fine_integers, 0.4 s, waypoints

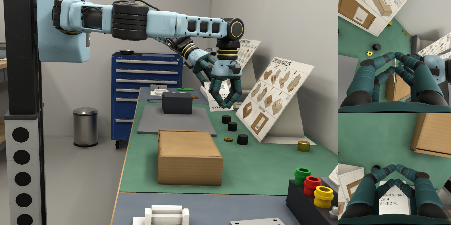R 534 -383 147, 3 0 -100, -100 0 -3, 0, tips 19 -5 131, 19 8 130, -19 6 130, -19 -7 130. L 548 -267 200, 50 -65 -58, 0 -67 74, 0, tips 19 7 131, 19 -7 130, -19 -6 131, -19 7 130. Base. Camera 139 -1410 357, 21 95 -22, 98 -20 4
53379,-38322,14714,-22073,22130,-323,0,1856,-506,13057,1857,807,13028,-1857,611,13016,-1857,-700,13010,54843,-26658,19951,22396,2614,5998,0,1872,663,13072,1857,-665,12997,-1857,-605,13068,-1857,732,13007,0,0,0

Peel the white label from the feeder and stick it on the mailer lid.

53400,-38257,14722,-22078,22132,-322,0,1856,-269,12966,1857,386,12912,-1857,281,12862,-1857,-378,12871,54870,-26589,19954,22387,2620,5991,0,1871,518,12941,1857,-414,12878,-1857,-290,12867,-1857,485,12892,-347,-617,-70
